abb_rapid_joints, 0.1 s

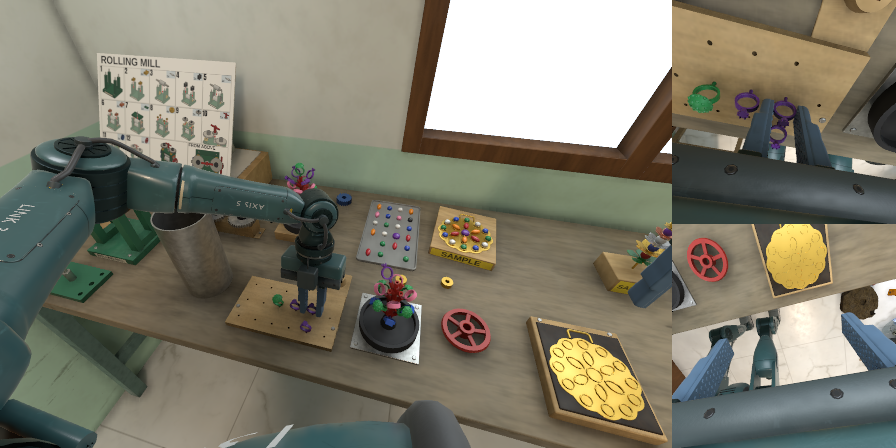R joints -26 123 34 117 -62 80 -138, 377 -299 286, 0 0 -100, 0 -100 0, 110. L joints 84 34 -109 92 -81 76 -123, 413 158 39, -28 0 -96, 2 -100 0, 22. Torso joints 461. Base. Head 16 41. Camera 110 23 547, 72 20 -66, 27 -96 0
T_ROB_R: MoveAbsJ [-26.2,122.9,33.9,117.4,-62.4,79.8,-138.1], vmax, fine, tool0;
T_ROB_R: g_MoveTo 110.0;
T_ROB_L: MoveAbsJ [84.5,34.4,-109.3,92.3,-81.4,76.4,-123.5], vmax, fine, tool0;
T_ROB_L: g_MoveTo 21.9;
Set_torso [461.3];
Set_base [0.0,0.0,0.0];
Set_head [15.8,41.3];

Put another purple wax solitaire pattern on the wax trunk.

T_ROB_R: MoveAbsJ [-26.1,122.9,33.9,117.4,-62.3,79.9,-138.2], vmax, fine, tool0;
T_ROB_L: MoveAbsJ [88.1,35.2,-109.8,95.3,-80.2,76.9,-120.4], vmax, fine, tool0;
T_ROB_L: g_MoveTo 20.9;
Set_torso [460.2];
